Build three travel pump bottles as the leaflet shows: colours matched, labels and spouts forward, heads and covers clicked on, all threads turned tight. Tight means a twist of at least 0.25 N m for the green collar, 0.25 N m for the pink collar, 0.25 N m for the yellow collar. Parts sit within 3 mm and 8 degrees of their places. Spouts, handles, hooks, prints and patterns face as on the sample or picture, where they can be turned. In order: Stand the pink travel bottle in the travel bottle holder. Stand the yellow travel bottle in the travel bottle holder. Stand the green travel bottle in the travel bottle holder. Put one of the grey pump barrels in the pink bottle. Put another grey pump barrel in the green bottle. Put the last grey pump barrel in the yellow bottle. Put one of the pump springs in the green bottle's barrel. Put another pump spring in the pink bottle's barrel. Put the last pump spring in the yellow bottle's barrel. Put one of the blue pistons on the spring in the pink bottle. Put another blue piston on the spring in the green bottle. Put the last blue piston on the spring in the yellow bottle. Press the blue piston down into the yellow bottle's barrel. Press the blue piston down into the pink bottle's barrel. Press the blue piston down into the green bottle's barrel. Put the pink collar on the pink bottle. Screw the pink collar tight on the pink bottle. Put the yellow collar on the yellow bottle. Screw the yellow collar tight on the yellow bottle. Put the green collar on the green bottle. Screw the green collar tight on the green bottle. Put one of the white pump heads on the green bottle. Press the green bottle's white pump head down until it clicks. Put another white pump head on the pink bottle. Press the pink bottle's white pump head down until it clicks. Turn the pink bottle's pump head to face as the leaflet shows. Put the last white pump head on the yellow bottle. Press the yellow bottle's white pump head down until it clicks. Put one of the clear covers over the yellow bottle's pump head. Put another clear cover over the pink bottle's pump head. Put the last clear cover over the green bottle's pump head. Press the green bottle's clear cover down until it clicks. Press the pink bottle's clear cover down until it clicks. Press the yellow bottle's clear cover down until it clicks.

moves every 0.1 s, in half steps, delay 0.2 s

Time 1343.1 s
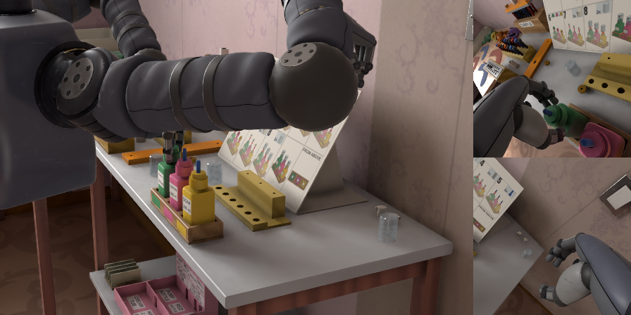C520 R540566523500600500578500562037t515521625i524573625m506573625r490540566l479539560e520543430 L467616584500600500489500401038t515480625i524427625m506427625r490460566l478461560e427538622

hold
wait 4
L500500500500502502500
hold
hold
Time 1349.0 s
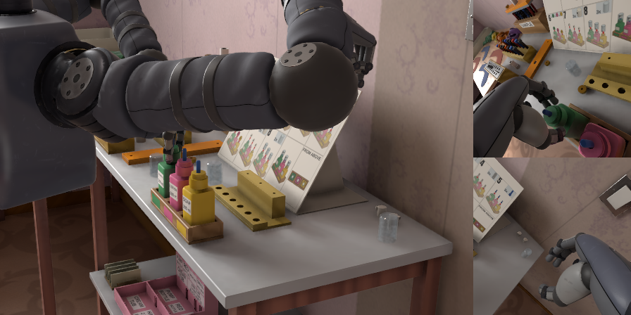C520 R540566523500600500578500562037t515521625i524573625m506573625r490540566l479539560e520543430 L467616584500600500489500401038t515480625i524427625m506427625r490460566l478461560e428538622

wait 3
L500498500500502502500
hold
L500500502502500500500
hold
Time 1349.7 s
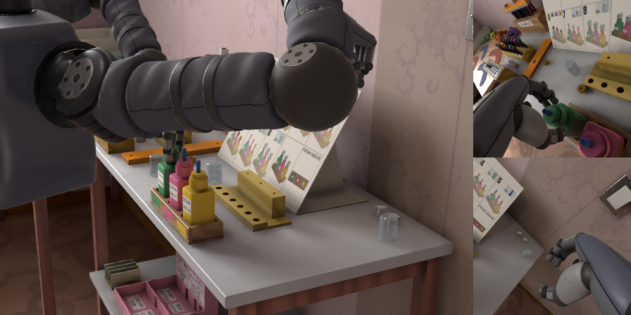C520 R540566523500600500578500562037t515521625i524573625m506573625r490540566l479539560e520543430 L467616584500600499488499401038t515480625i524427625m506427625r490460566l478461560e427538622

hold
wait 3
L498500499
L498500499498500500500
hold
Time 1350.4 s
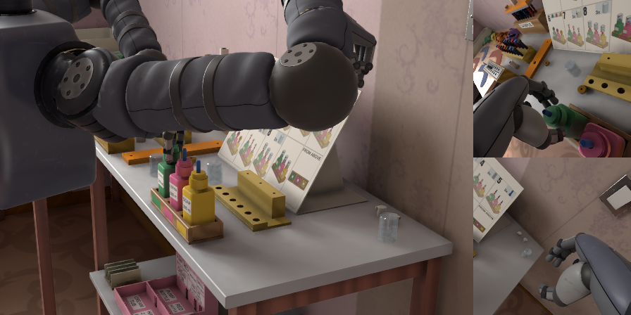C520 R540566523500600500578500562037t515521625i524573625m506573625r490540566l479539560e520543430 L467616584500600500488500401038t515480625i524427625m506427625r490460566l478461560e428538622

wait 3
L500498500
L502498500502500500500
hold
L500500500
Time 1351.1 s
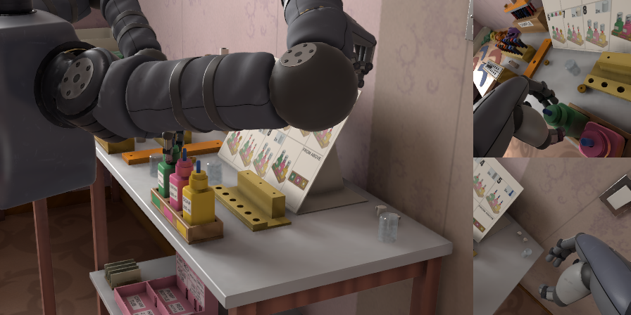C520 R540566523500600500578500562037t515521625i524573625m506573625r490540566l479539560e520543430 L467616584500600499488499401038t515480625i524427625m506427625r490460566l478461560e427538623

hold
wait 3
L498500500500498500500
L498502500
Le500496500
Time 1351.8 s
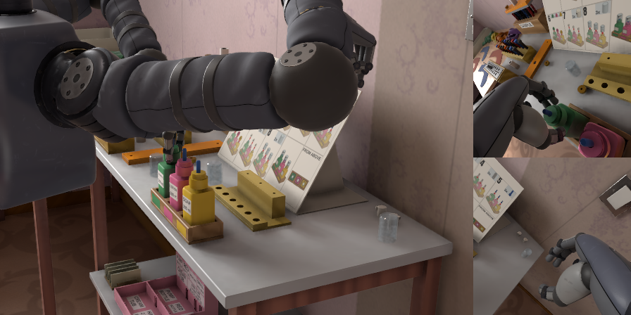C520 R540566523500600500578500562037t515521625i524573625m506573625r490540566l479539560e520543430 L467616584500600500488500401038t515480625i524427625m506427625r490460566l478461560e428538622

hold
hold
hold
hold
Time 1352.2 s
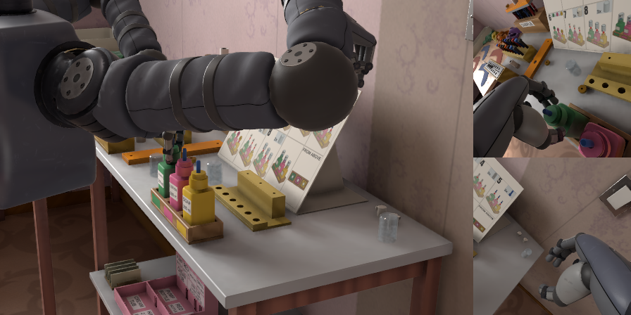C520 R540566523500600500578500562037t515521625i524573625m506573625r490540566l479539560e520543430 L467616584500600500489500401038t515480625i524427625m506427625r490460566l478461560e428538622

hold
hold
L502498500
L502498500498502500500
hold
L498500500
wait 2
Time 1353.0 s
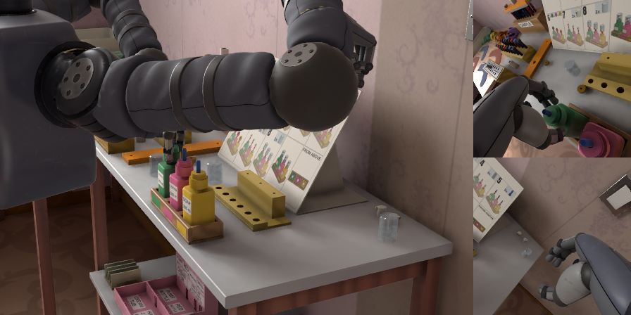C520 R540566523500600500578500562037t515521625i524573625m506573625r490540566l479539560e520543430 L467616584500600499488499401038t515480625i524427625m506427625r490460566l478461560e427538622

hold
hold
L500500500502498500500
L498500500
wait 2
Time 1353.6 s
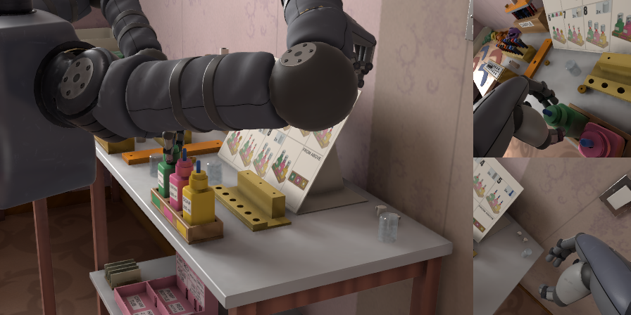C520 R540566523500600500578500562037t515521625i524573625m506573625r490540566l479539560e520543430 L467616584500600500489500401038t515480625i524427625m506427625r490460566l478461560e428538622

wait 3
L500500500500502498500
L502502500
hold
L500500500
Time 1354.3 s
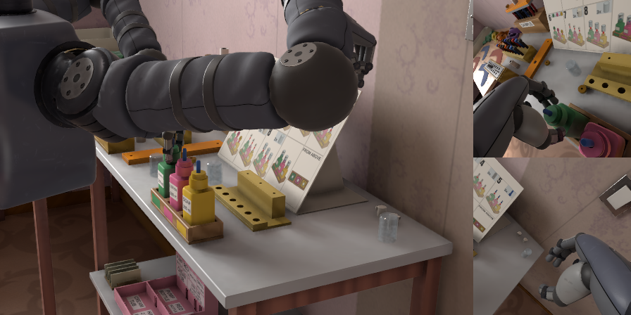C520 R540566523500600500578500562037t515521625i524573625m506573625r490540566l479539560e520543430 L467616584500600500488500401038t515480625i524427625m506427625r490460566l478461560e428538622

hold
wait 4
L500498500500498502500
hold
hold
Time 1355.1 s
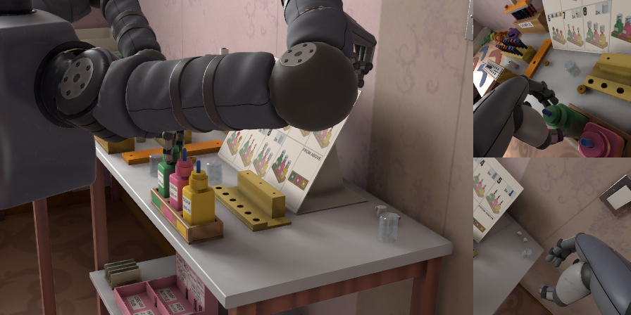C520 R540566523500600500578500562037t515521625i524573625m506573625r490540566l479539560e520543430 L467616584501600500488500401038t515480625i524427625m506427625r490460566l478461560e428538622

L498500500
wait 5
L500500500500502500500
hold
hold
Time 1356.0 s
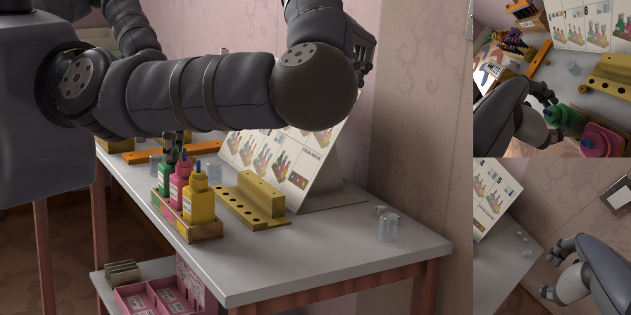C520 R540566523500600500578500562037t515521625i524573625m506573625r490540566l479539560e520543430 L467616584500600500489500401038t515480625i524427625m506427625r490460566l478461560e428538622

L500500500
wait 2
L502502500
L502502500498500499500
L500500500
L498498500500500500500
